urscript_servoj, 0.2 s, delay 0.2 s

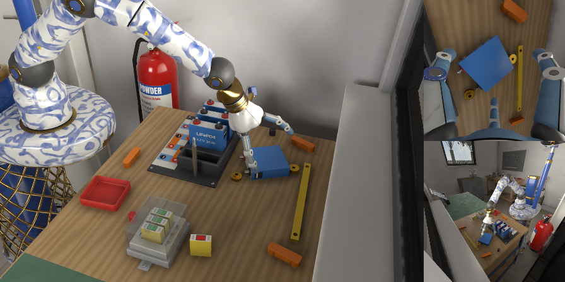R joints 13 43 22 88 -5 25 37, 688 78 76, 42 22 -88, 80 -56 24, 142, tips 0 -80 147, 69 40 146, -70 40 146. Torso joints 482. Base. Camera 823 -711 692, -26 75 -61, 94 33 0
servoj([0.2207, 0.7499, 0.3888, 1.5371, -0.0953, 0.4412, 0.6427])
rq_move(0)
set_thumb([0.000, -0.080, 0.147])
set_index([0.069, 0.040, 0.146])
set_middle([-0.070, 0.040, 0.146])
set_torso([0.482])
set_base([0.000, 0.000, 0.0000])

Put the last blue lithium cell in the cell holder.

servoj([0.1979, 0.8155, 0.3670, 1.5261, -0.1038, 0.3836, 0.6425])
set_index([0.069, 0.039, 0.146])
set_base([0.000, 0.000, 0.0001])
